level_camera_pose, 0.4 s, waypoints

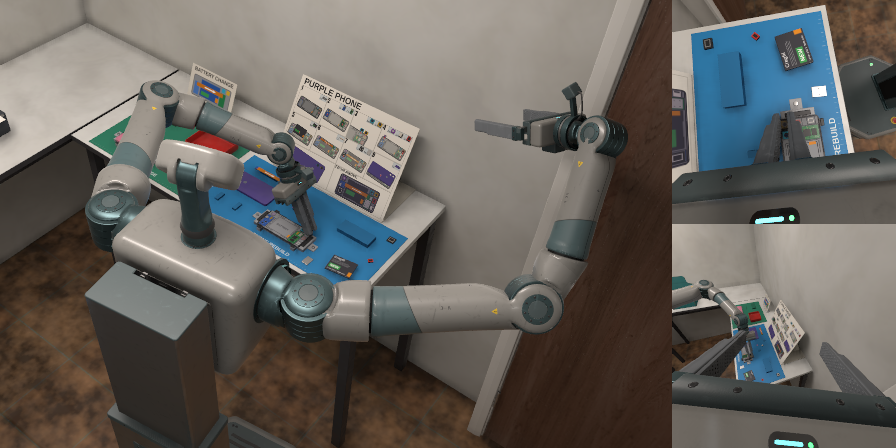R 411 944 1271, -49 44 75, 86 13 49, 128. L 2 1496 1468, 33 91 -25, -60 0 -80, 12. Base. Camera 1537, 4 71 70, 100 -5 0
R603736568451544575586513549128 L500874617533591475440500420012 B500500500

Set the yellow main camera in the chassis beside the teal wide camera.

L500876617533591475440500420009
